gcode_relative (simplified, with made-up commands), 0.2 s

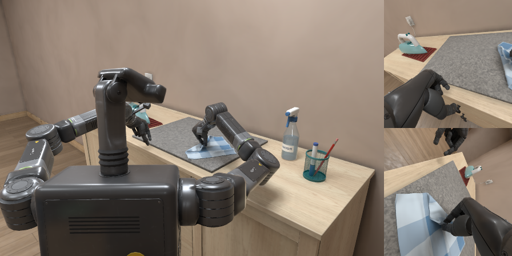R 702 -224 41, 29 -21 -93, 64 77 2, 0, tips 14 39 126, 16 52 126, 6 45 65, -10 42 59, -21 41 53. L 692 29 64, -2 -34 -94, -100 3 2, 23, tips 15 -20 124, 15 -73 126, 6 -44 75, -10 -40 66, -21 -39 60. Camera -501 -185 566, 94 1 -35, 1 -100 -2

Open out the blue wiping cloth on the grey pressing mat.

T1 G91 G1 X-0.2 Y-0.7 Z-0.2
